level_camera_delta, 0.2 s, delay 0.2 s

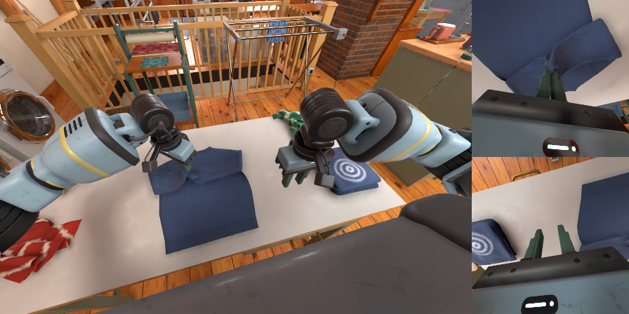R 152 380 235, 0 100 -1, -97 -1 -26, 30. L -158 418 311, 9 99 9, -87 3 49, 4. Base. Head -15 50. Camera 1313, 0 77 64, 100 0 0

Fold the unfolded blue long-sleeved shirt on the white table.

R500500500 L541541523503525500501 B500500500
